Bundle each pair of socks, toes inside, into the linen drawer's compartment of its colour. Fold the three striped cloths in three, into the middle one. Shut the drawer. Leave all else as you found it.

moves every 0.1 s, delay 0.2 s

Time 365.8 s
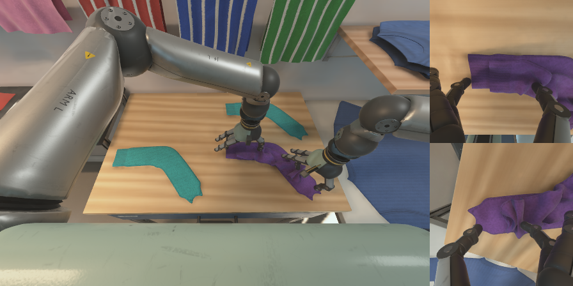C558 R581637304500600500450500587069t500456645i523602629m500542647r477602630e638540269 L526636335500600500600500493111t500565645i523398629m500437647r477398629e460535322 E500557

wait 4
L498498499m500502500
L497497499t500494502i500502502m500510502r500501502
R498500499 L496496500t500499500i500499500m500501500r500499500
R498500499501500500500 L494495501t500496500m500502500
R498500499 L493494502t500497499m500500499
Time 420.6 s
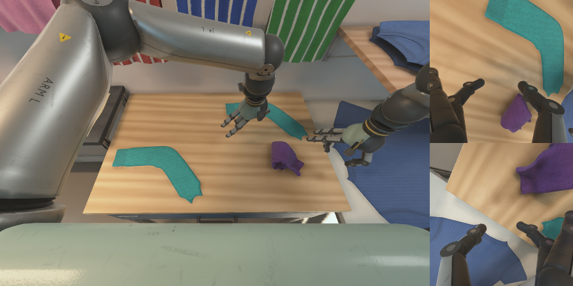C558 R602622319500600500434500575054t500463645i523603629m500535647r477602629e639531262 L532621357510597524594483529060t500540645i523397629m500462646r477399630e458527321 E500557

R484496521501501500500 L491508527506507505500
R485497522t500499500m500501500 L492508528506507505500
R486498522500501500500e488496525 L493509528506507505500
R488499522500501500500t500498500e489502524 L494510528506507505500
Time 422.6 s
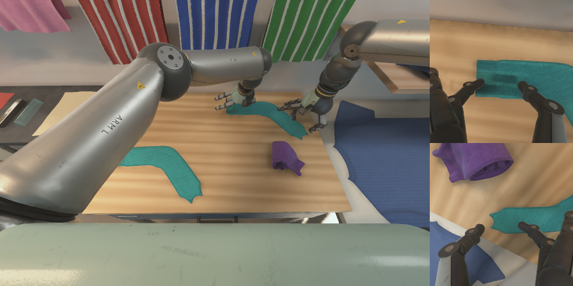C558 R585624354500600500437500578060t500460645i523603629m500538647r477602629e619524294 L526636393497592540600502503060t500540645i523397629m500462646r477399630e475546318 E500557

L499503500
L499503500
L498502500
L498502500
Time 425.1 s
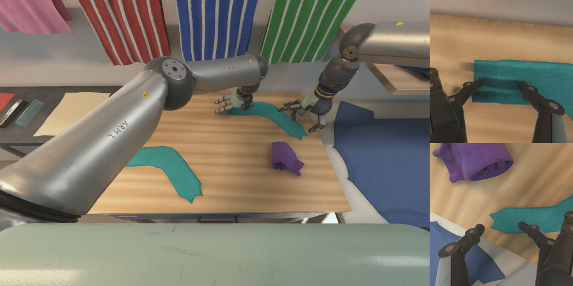C558 R585625354500600500437500578060t500460645i523603629m500538647r477602629e619524295 L526642394498591540600501503060t500540645i523397629m500462646r477399630e475552318 E500557

Lt500496500i500501501m500507500r500499499
Lt500487498i500505504m500519497r500502501
L498502498t500479496i500506505m500530492r500505504
Lt500478495i500506505m500526492r500507505
Lt500485498i500506505m500513497r500506504
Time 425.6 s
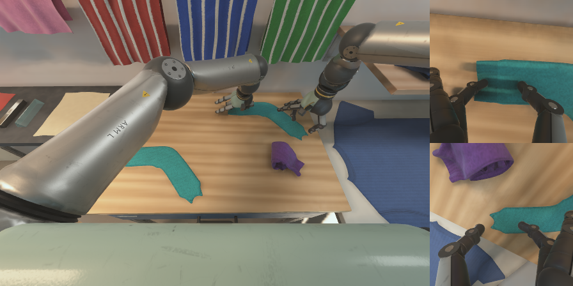C558 R585625354500600500437500578060t500460645i523603629m500538647r477602629e619524295 L526642394498591540600501503036t500532644i523401632m500478644r477403634e475552318 E500557

Li500506505m500501502r500504503
Lt500500502i500507505m500492505
Lt500500502i500506504m500494504r500498499
Lt500501502i500502501r500497498
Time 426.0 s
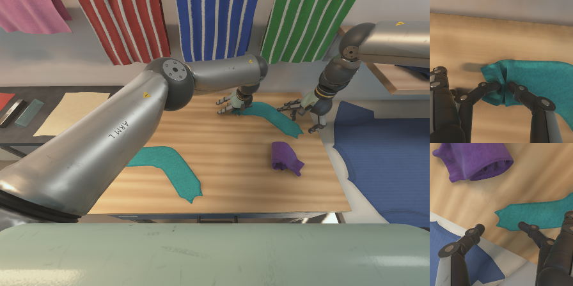C558 R585625354500600500437500578060t500460645i523603629m500538647r477602629e619524295 L526642394497592540600502503012t500518642i523407637m500488642r477411640e476552317 E500557

Lt500502502i500498499m500497502r500496497
Lt500507502i500493495m500492502r500496497
Lt500513502i500490492m500486502r500490492
Lt500514502i500494495m500485501r500490491
Lt500515502i500494495m500487501
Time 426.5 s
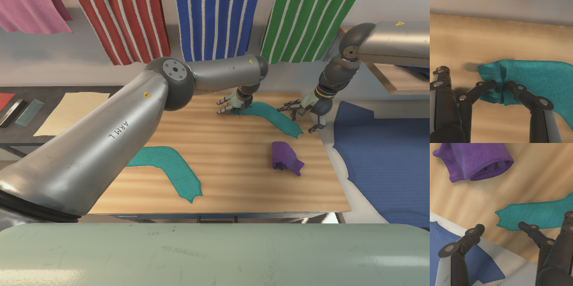C558 R585625354500600500437500578060t500460645i523603629m500538647r477602629e619524295 L526642394497591540600502503020t500519643i523406636m500482645r477408638e476552318 E500557

Lt500513502i500496496m500490501r500493494
Lt500512502i500496496m500493501r500493494
Lt500511501m500495500r500496496
Lt500503501i500493494m500499500r500498498
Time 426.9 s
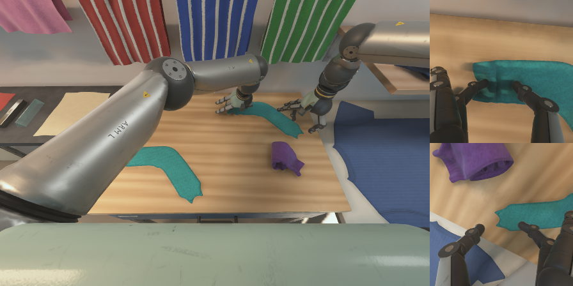C558 R585625354500600500437500578060t500460645i523603629m500538647r477602629e619524295 L526642394497591540600502503044t500530644i523404634m500468647r477401632e476552318 E500557

Lt500492499i500494495m500514497r500501501
Lt500480495i500498498m500530491r500506505
Lt500470490i500503503m500543482r500506505
Lt500473490i500507505m500533485r500506505
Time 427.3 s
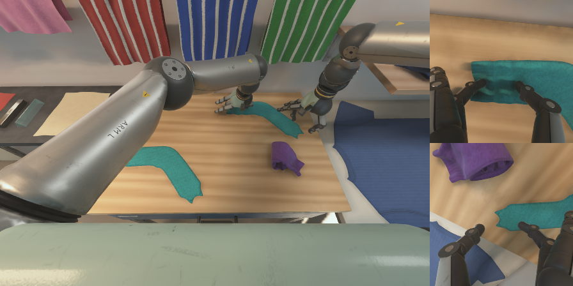C558 R585625354500600500437500578060t500460645i523603629m500538647r477602629e619524295 L526642394498591540600501503047t500532644i523401632m500468646r477398629e476552318 E500557

Lt500485496i500507505m500513497r500506505
Lt500494500i500507505m500499504r500506505
Lt500496501i500503502m500497504r500504503
Lt500506503i500496497m500490505r500497498
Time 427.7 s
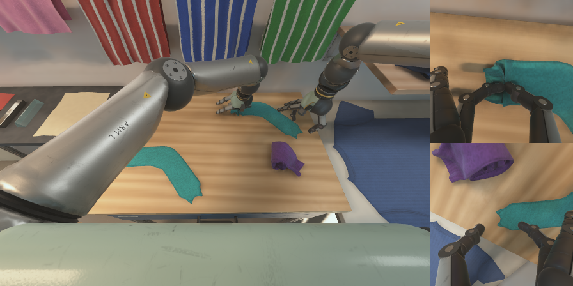C558 R585625354500600500437500578060t500460645i523603629m500538647r477602629e619524294 L526643394497592540600502503000t500512640i523408638m500498638r477405636e476552317 E500557

Lt500515504i500491493m500481506r500492493
Lt500518504i500490492m500479506r500491492
Lt500517503i500491493m500480504r500492494
Lt500515502m500483503
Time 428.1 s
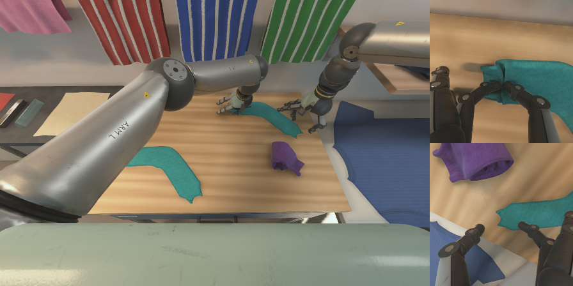C558 R585625354500600500437500578060t500460645i523603629m500538647r477602629e619524295 L526642394497591540600502503012t500516643i523404635m500487643r477405636e476552317 E500557

Lt500513502m500487502r500493494
Lt500511502m500491502r500497497
Lt500501501m500503500r500498498
Lt500491498i500501501m500517496r500501501
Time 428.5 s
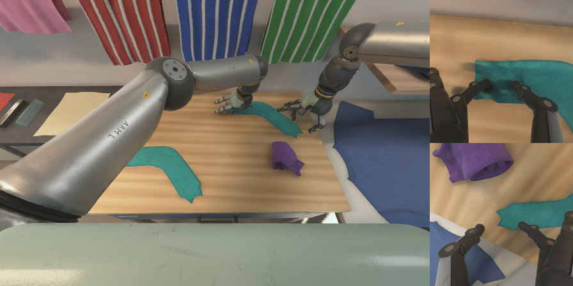C558 R585625354500600500437500578060t500460645i523603629m500538647r477602629e619524295 L526642394497591540600502503039t500527644i523397629m500470647r477399631e476552318 E500557

Lt500479493i500504504m500534487r500506505
Lt500469487i500507506m500544477
Lt500475490i500507506m500530485r500506505
Lt500487497i500506505m500510498r500506505
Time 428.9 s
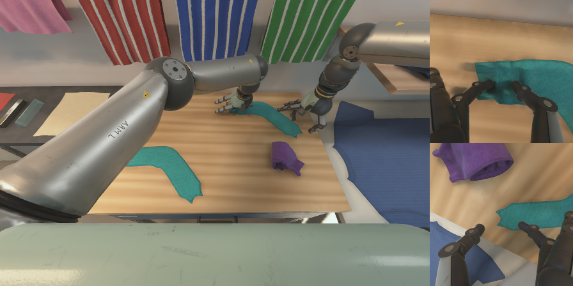C558 R585625354500600500437500578060t500460645i523603629m500538647r477602629e619524295 L526642394497592540600501503010t500518641i523399631m500491640r477401632e476552317 E500557

Lt500490498i500503502m500508499r500504503
Lt500498501i500498498m500498503r500499499
Lt500507503i500493494m500487506r500493494
Lt500511503i500490492m500483507r500489491
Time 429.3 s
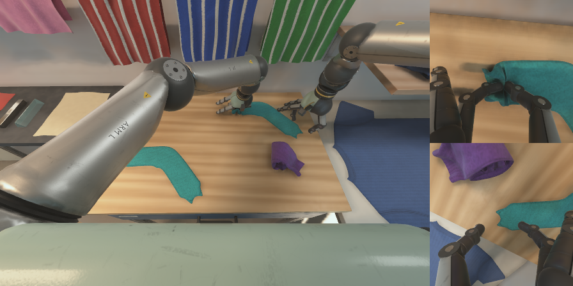C558 R585625354500600500437500578060t500460645i523603629m500538647r477602629e619524295 L526642394497592540600502503000t500513642i523407637m500496640r477407637e476552317 E500557

Lt500512503m500482505
Lt500513503i500494494m500486503
Lt500511502i500497497m500489502
Lt500510502
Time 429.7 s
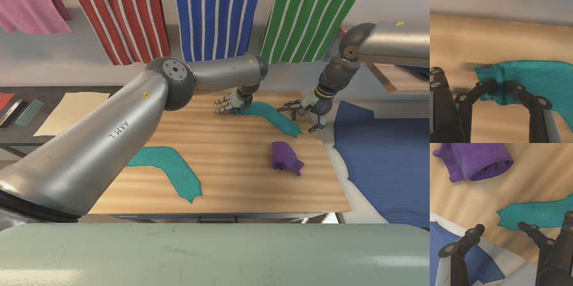C558 R585625354500600500437500578060t500460645i523603629m500538647r477602629e619524295 L526642394497591540600502503021t500519644i523399631m500480646r477399630e476552318 E500557

Lt500503501m500499500
Lt500491498i500499499m500515496r500502501
Lt500480493i500501501m500531487r500504504
Lt500471486i500504504m500542476r500506505
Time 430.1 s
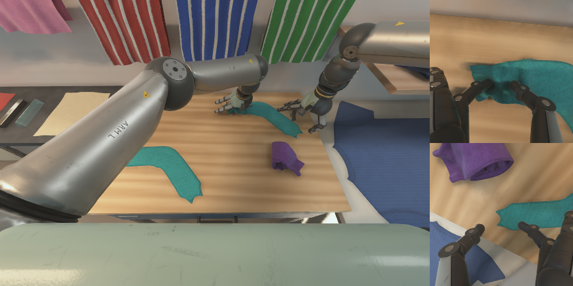C558 R585625354500600500437500578060t500460645i523603629m500538647r477602629e619524295 L526642394497591540600502503031t500524644i523400631m500475647r477397629e476552318 E500557

Lt500476489i500506505m500530483r500506505
Lt500486495i500508506m500516494r500506505
Lt500492498m500508499r500506505
Lt500494499i500506504m500505500r500507505
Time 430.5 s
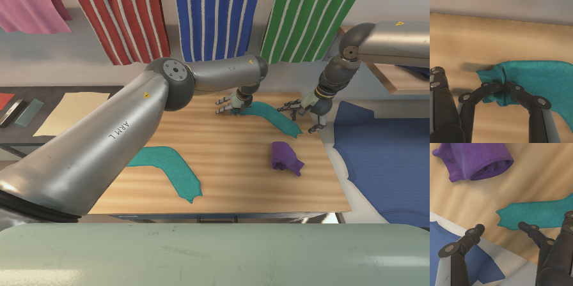C558 R585625354500600500437500578060t500460645i523603629m500538647r477602629e619524294 L526643394497592540600502503000t500512641i523405636m500495639r477404634e476552317 E500557

Lt500489496m500511496r500506504
L499500499500500501500t500490497i500503502m500509497
L499500499500499502500t500484493i500503501m500518491r500503502
L499500498500499502500t500483492i500502501m500519490r500503502
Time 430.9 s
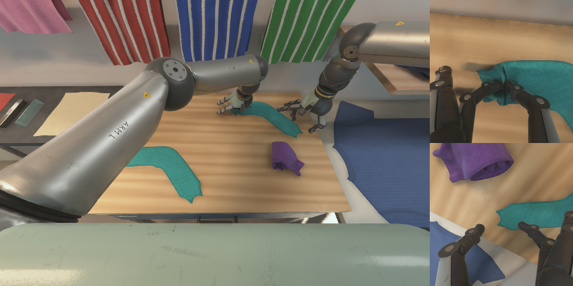C558 R585625354500600500437500578060t500460645i523603629m500538647r477602629e619524295 L526642394497592540600502503000t500512643i523412640m500495642r477411640e476552317 E500557

L505498499502500501500t500476487i500502501m500528482e512512494
Re501505501 L506497500502500501500t500475486i500504502m500530480e512522492
L497500498500499502500e510525493
L493502496499498503500t500480490i500504502m500524487e506520494
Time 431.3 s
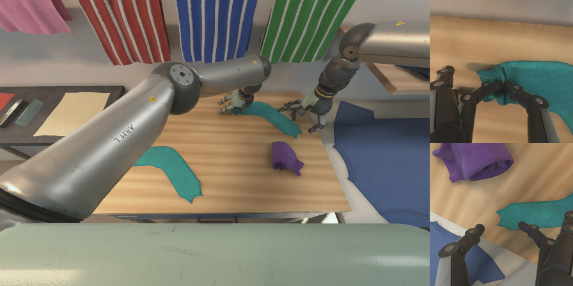C558 R585625354500600500437500578060t500460645i523603629m500538647r477602629e619525295 L528642394495591542600504503000t500511643i523414642m500495642r477414642e480557315 E500557

L493502496499498503500t500484493i500504502m500519491e504516495
L494502496499499502500t500482491m500522488e504509496
Lt500478488m500526484
Lt500475486i500502501m500530480
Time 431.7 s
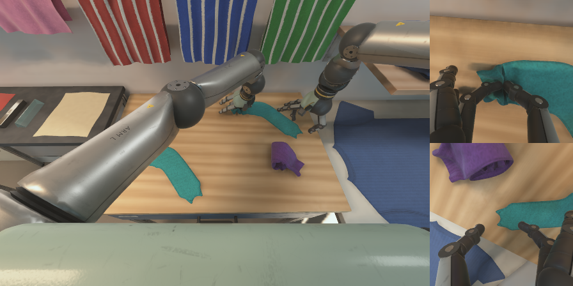C558 R585625354500600500437500578060t500460645i523603629m500538647r477602629e619525295 L527642394491591541600507505000t500511643i523419644m500495642r477414642e481563314 E500557

Lt500474485m500532479
Li500501500
hold
Li500501500
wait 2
L497500498
L497498497
L498495497
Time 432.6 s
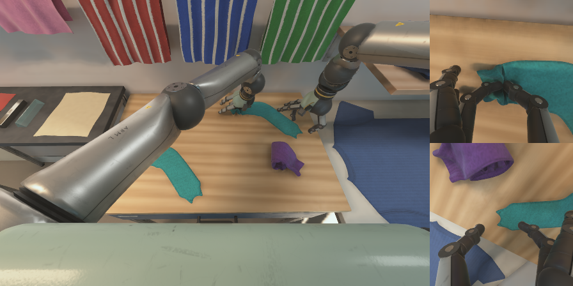C558 R585625354500600500437500578060t500460645i523603629m500538647r477602629e619525295 L526642394491591540600508506000t500511643i523422645m500495642r477414642e480563314 E500557

L499491497
L499489497t500479489i500501500m500526485
L499489496t500484493i500504502m500518491r500502501
L500491496t500489495i500503501m500512495
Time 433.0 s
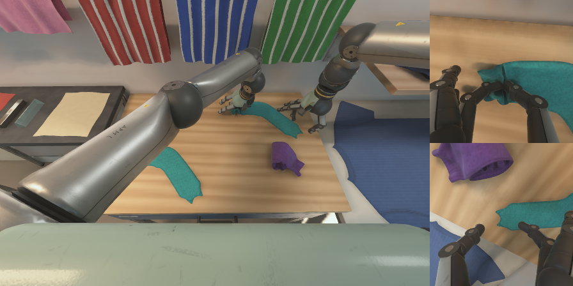C558 R585625354500600500437500578060t500460645i523603629m500538647r477602629e619525294 L526640393490591540600508506000t500511643i523423645m500495642r477414642e479562315 E500557

L501491496i500501500r500501500
L502491496t500488495i500499499r500501500
L502491496i500498499r500501500
L502493496i500498499r500503501
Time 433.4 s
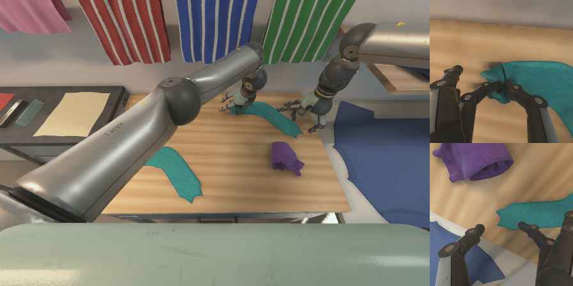C558 R585625354500600500437500578060t500460645i523603629m500538647r477602629e619525294 L526637393490591540600508506000t500511644i523426646m500494643r477416643e479560315 E500557

L501495496r500503502
Lm500513494r500504502
L498498498i500499500
Lr500501500
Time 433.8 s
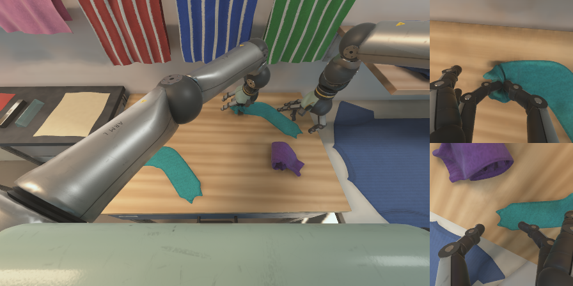C558 R585625354500600500437500578060t500460645i523603629m500538647r477602629e619525294 L528634392490591540600508506000t500511644i523424645m500494643r477419644e480559315 E500557

Lr500501500
Lr500501500
R499500501
R498501504
R497503508
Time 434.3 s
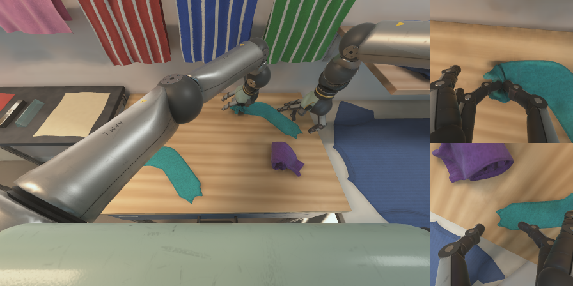C558 R585625355500600500437500578060t500460645i523603629m500538647r477602629e619525295 L528634392490591540600508506000t500511644i523423645m500494643r477422645e480559315 E500557

R497505511501500501500
R497507511
R497507510
R496507509501499500500e493510510
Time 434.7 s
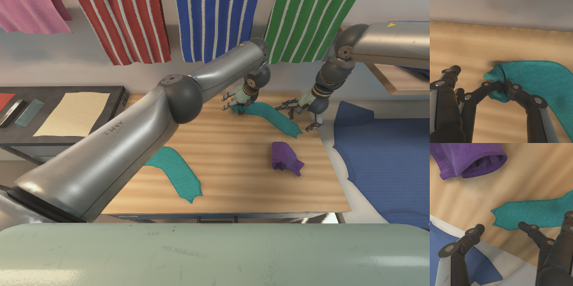C558 R584628359499600501437499578060t500460645i523603629m500538647r477602629e617527298 L528634392490591540600508506000t500511644i523423645m500494643r477423645e480559315 E500557

R496507508e496513508
R497509507
R498509506
R498509505
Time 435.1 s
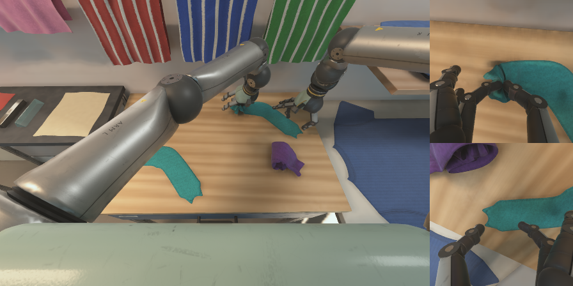C558 R583632363499600501437498577060t500460645i523603629m500538647r477602629e615531301 L528634392490591540600508506000t500511644i523423645m500494643r477423645e480559315 E500557

R497509504
R497510504
R497511503
R498509501e499514504
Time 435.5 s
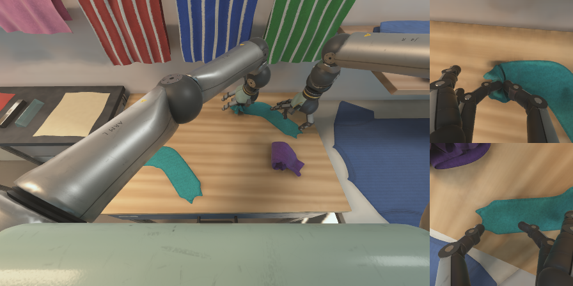C558 R582636366499600501437498577060t500460645i523603629m500538647r477602629e613533303 L528634392490591540600508506000t500511644i523423645m500494643r477423645e480559315 E500557

R498505501
R499502499
hold
hold
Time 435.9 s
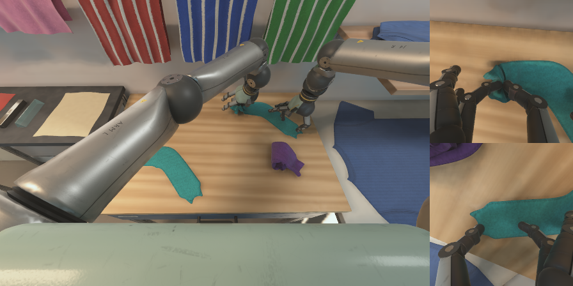C558 R582640366499600501437498577060t500460645i523603629m500538647r477602629e612537304 L528634392490591540600508506000t500511644i523423645m500494643r477423645e480559315 E500557

hold
R499501499
R499502499
R499502499
R499502499
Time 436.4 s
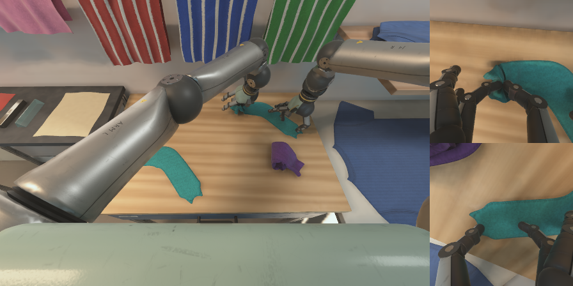C558 R582640366499600501437498577060t500460645i523603629m500538647r477602629e612537304 L528634392490591540600508506000t500511644i523423645m500494643r477423645e480559315 E500557

R499503499
R500503499
R500502499
R499502498
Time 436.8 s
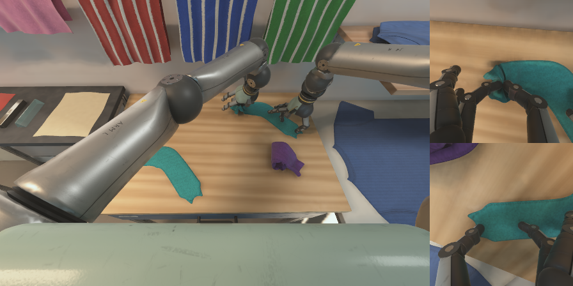C558 R582642366499600501437498577060t500460645i523603629m500538647r477602629e612538305 L528634392490591540600508506000t500511644i523423645m500494643r477423645e480559315 E500557

R499503498
R499503499
Rm500501500
hold
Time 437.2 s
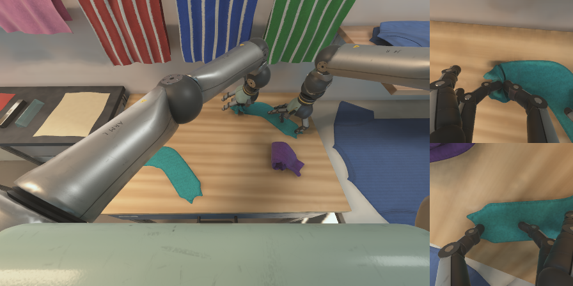C558 R582643367499600501437498577060t500460645i523603629m500538647r477602629e612539305 L528634392490591540600508506000t500511644i523423645m500494643r477423645e480559315 E500557

hold
R499502499t500501500m500499500
R498502500t500508499i500497502m500487498r500498502
R497502501t500520496i500494505m500471493r500495504
R497502501t500532491i500494505m500457483r500494505
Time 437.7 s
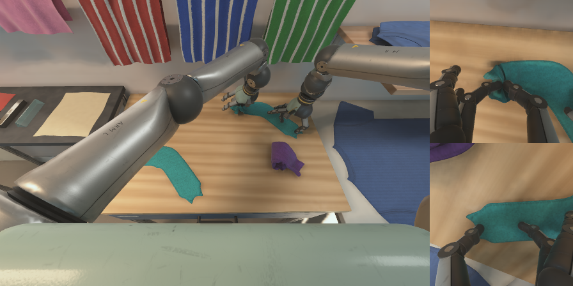C558 R582643367499600501437498577058t500460645i523602629m500536646r477602629e612539306 L528634392490591540600508506000t500511644i523423645m500494643r477423645e480559315 E500557

R497501501t500533489i500494505m500461482r500494505
R497500502t500523492i500495504m500477489r500495504
R497498502t500507499i500499501m500497501r500499501
R497498501t500498503i500504496m500510508r500504497
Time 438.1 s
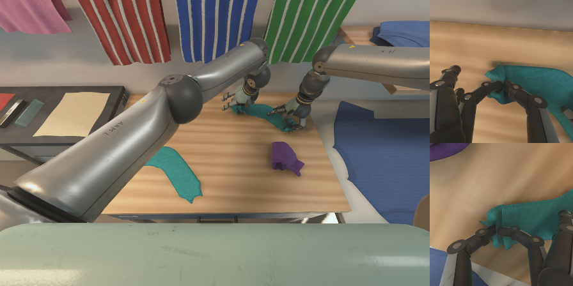C558 R581644368499600501437499577000t500485639i523595635m500501635r477595635e610539306 L528634392490591540600508506000t500511644i523423645m500494643r477423645e480559315 E500557

R497498501t500488505i500508494m500523511r500508494
R497499501t500493504i500507494m500521510
R498499501t500477505m500505504
R498501500t500484502i500497502m500473491r500499501
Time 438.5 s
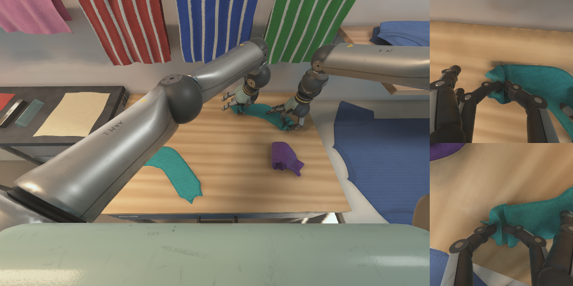C558 R580643369499600501437498577020t500480643i523601630m500517645r477601630e610539307 L528634392490591540600508506000t500511644i523423645m500494643r477423645e480559315 E500557

R498502500t500507495i500494505m500449477r500495504
R499503500t500511495i500494505m500460483r500492506
R498502501t500511496i500494505m500480492r500493506 L499499498
R498500501t500511502i500506496m500531511r500506495
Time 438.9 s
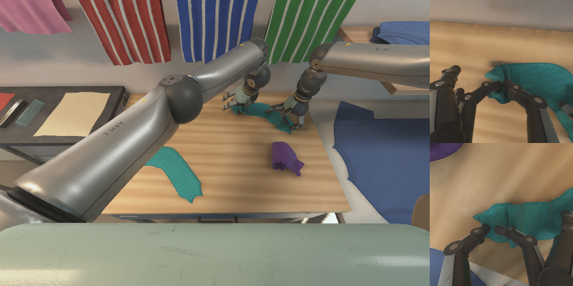C558 R579643370499600501437499577000t500473643i523597633m500485636r477597634e609539308 L528634392490591540600508506000t500511644i523423645m500494643r477423645e480559315 E500557

R498500501t500514501
R497501501t500500502m500527509
R496501501t500496500
R497502501t500497500
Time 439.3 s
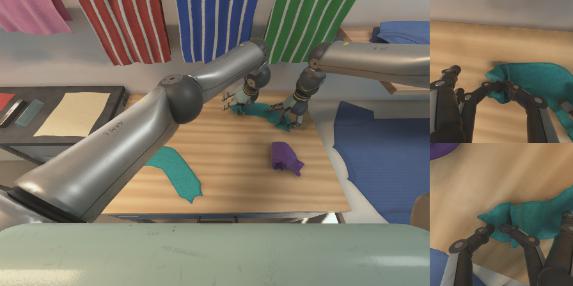C558 R579643371499600501437499577011t500481645i523601630m500510646r477601630e608539309 L528634392490591540600508506000t500511644i523423645m500494643r477423645e480559315 E500557

R498502500t500503500
hold
Rt500505501m500500501
Rm500499501
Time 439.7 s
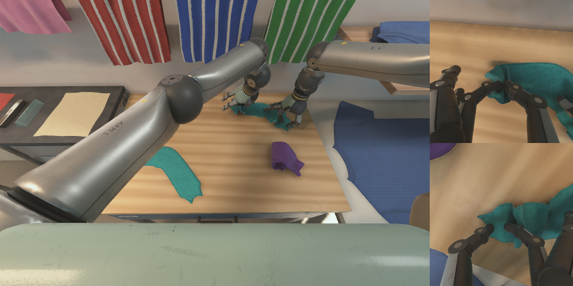C558 R578643372499600501437499577014t500480645i523602629m500512646r477602630e607539309 L528634392490591540600508506000t500511644i523423645m500494643r477423645e480559315 E500557

Rt500504500
Rt500505500
Rt500505500
Rt500505498i500499501m500491496
Rt500511495i500495504m500481491r500497503
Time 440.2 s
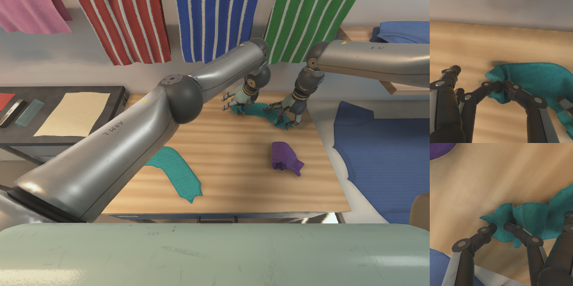C558 R578643372499600501437498577008t500484645i523602629m500511647r477602630e607539309 L528634392490591540600508506000t500511644i523423645m500494643r477423645e480559315 E500557

Rt500513494i500494505m500477489r500493506
Rt500510496i500494505m500484493r500492506
Rt500517492i500494505m500475485r500493506
Rt500524486i500493505m500468476r500494504
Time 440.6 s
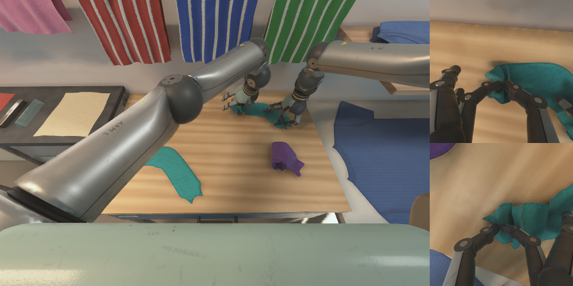C558 R578643372499600501437498577000t500489643i523598633m500502643r477598633e607540309 L528634392490591540600508506000t500511644i523423645m500494643r477423645e480559315 E500557

Ri500493505m500467474r500493504
Rt500525485i500493504r500493504
Ri500493504r500493504
Ri500493504r500493504
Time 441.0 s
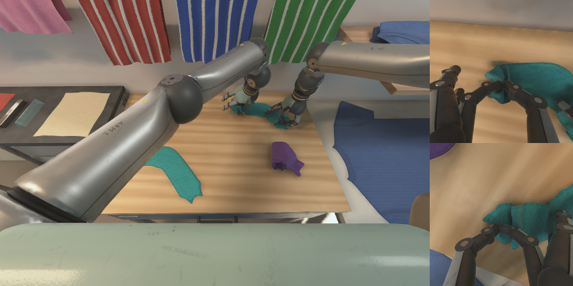C558 R578643372499600501437498577000t500490643i523590639m500501643r477589639e607540309 L528634392490591540600508506000t500511644i523423645m500494643r477423645e480559315 E500557

Ri500493504r500493504
Ri500493503r500494503
hold
Ri500496501r500497501
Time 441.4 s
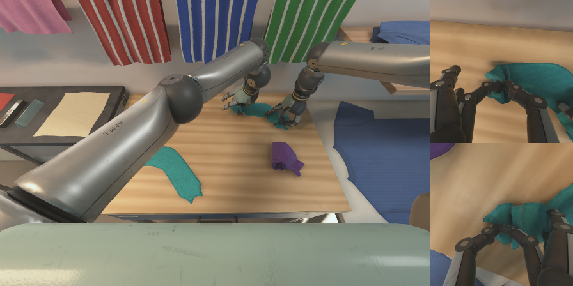C558 R578643372499600501437498577000t500490643i523583643m500501643r477583643e607540309 L528634392490591540600508506000t500511644i523423645m500494643r477423645e480559315 E500557

hold
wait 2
R499497499
R499494499
R499490499
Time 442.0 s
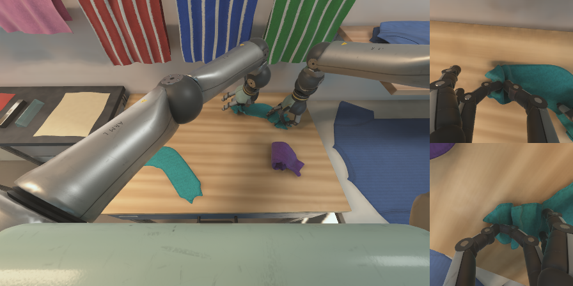C558 R578643372499600501437498577000t500490643i523577645m500501643r477578645e607539309 L528634392490591540600508506000t500511644i523423645m500494643r477423645e480559315 E500557

R499488499
R499487498
R498488497
R497488497
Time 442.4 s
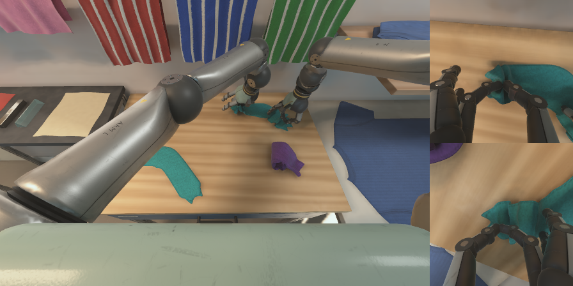C558 R578639371499600501437498577000t500490643i523577645m500501643r477578645e608537308 L528634392490591540600508506000t500511644i523423645m500494643r477423645e480559315 E500557

R496489497t500498502i500525484m500503503r500525484
R496490497t500500502
R497492496m500502503
Rt500503501i500508494
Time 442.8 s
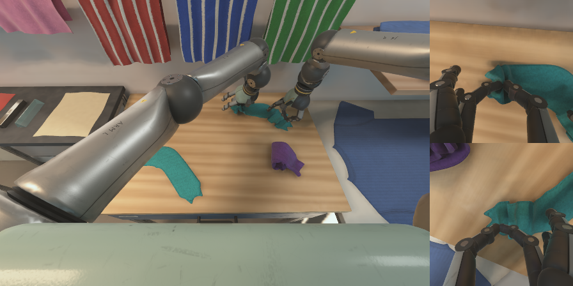C558 R577634370499600502437498577000t500488644i523594635m500503645r477596635e608535307 L528634392490591540600508506000t500511644i523423645m500494643r477423645e480559315 E500557

R499498498t500505500r500502498
Rt500505500
Rt500511495i500499502m500483491r500499501
Rt500508496i500494505m500487494r500494505
Rt500503498m500495497
